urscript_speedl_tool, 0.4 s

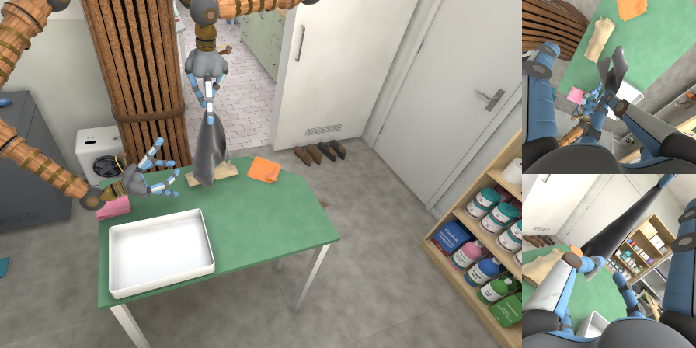R -256 794 795, 84 -9 53, 53 0 -85, 28, tips 0 -24 179, 144 0 160, 0 24 179, -146 0 158. L -130 553 893, 0 100 0, 98 0 19, 0, tips 0 -1 179, 116 0 177, -5 -12 184, -115 0 177. Base. Camera 1860, 7 70 71, 100 -9 0

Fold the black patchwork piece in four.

speedl(in_tool([0.008, 0.015, 0.012, 0.00, 0.00, 0.00]), a=5) # right
rq_move(218) # right
set_thumb([0.000, 0.000, 0.000]) # right
set_index([0.000, 0.000, 0.000]) # right
set_middle([0.000, 0.000, 0.000]) # right
set_ring([0.000, 0.000, 0.000]) # right
speedl(in_tool([0.016, -0.003, -0.004, -0.01, -0.01, 0.54]), a=5) # left
rq_move(255) # left
set_thumb([0.000, 0.000, 0.000]) # left
set_index([0.000, 0.000, 0.000]) # left
set_middle([0.000, 0.000, 0.000]) # left
set_ring([0.000, 0.000, 0.000]) # left
set_base([0.000, 0.000, 0.000])
